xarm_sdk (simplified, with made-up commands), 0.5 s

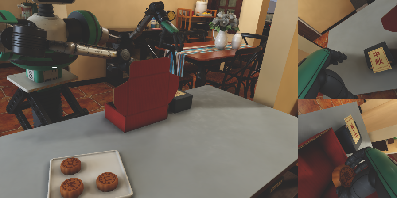R 514 158 106, 41 -3 -91, 9 100 1, 51, tips 16 15 124, 20 80 125, 4 81 125, -12 76 122, -27 78 109. L 426 448 276, 0 0 -100, -100 0 0, 96, tips 15 12 123, 21 -106 124, 4 -106 125, -13 -107 122, -28 -104 102. Base. Camera 1079 -643 503, -53 76 -38, 80 59 6
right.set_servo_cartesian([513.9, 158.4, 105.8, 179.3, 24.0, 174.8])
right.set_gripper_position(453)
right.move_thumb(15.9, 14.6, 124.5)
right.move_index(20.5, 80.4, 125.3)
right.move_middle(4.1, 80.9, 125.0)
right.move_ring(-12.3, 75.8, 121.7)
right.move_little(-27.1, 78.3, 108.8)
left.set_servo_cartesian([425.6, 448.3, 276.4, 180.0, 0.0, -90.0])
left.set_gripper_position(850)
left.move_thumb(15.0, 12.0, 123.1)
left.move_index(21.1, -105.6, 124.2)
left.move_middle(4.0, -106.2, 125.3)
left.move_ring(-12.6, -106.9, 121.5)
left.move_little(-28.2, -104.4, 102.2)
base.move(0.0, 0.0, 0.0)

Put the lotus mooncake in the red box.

right.set_servo_cartesian([518.5, 158.2, 31.9, 179.3, 24.0, 174.3])
right.set_gripper_position(322)
right.move_thumb(16.0, 25.2, 123.3)
right.move_index(19.7, 74.5, 124.7)
right.move_middle(4.1, 78.0, 124.7)
right.move_ring(-12.4, 75.7, 121.7)
right.move_little(-27.1, 78.2, 108.8)
left.set_servo_cartesian([425.6, 448.2, 276.3, 179.9, 0.0, -90.0])
